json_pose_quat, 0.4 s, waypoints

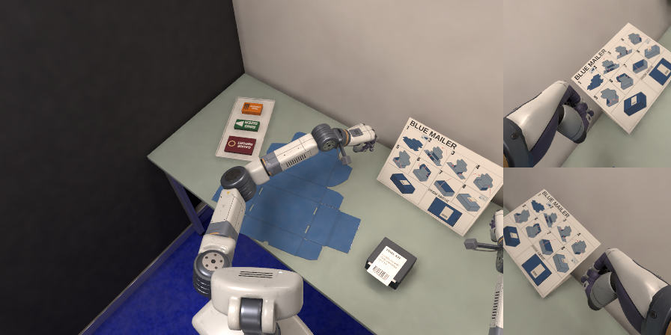R 781 -218 199, 38 18 -91, 82 38 42, 0, tips 21 44 80, 17 48 125, 6 44 74, -10 40 66, -22 39 60. L 781 224 199, 38 -18 -91, -82 38 -42, 0, tips 21 -44 80, 18 -45 124, 6 -43 75, -10 -40 66, -22 -39 60. Base. Camera -24 -207 1352, 33 49 -81, 72 -68 -12
{"right": {"position": [0.781, -0.218, 0.199], "rotation": [0.116, 0.524, 0.824, 0.183], "gripper": 0.000, "thumb": [0.021, 0.044, 0.080], "index": [0.017, 0.048, 0.125], "middle": [0.006, 0.044, 0.074], "ring": [-0.010, 0.040, 0.066], "little": [-0.022, 0.039, 0.060]}, "left": {"position": [0.781, 0.224, 0.199], "rotation": [0.117, -0.525, 0.823, -0.182], "gripper": 0.000, "thumb": [0.021, -0.044, 0.080], "index": [0.018, -0.045, 0.124], "middle": [0.006, -0.043, 0.075], "ring": [-0.010, -0.040, 0.066], "little": [-0.022, -0.039, 0.060]}, "base": [0.000, 0.000, 0.000]}

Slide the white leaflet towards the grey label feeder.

{"right": {"position": [0.795, -0.209, 0.049], "rotation": [0.116, 0.523, 0.824, 0.182], "thumb": [0.022, 0.045, 0.081], "middle": [0.006, 0.044, 0.075], "little": [-0.022, 0.038, 0.060]}, "left": {"position": [0.795, 0.222, 0.048], "index": [0.017, -0.047, 0.124], "ring": [-0.010, -0.040, 0.067], "little": [-0.022, -0.039, 0.061]}}
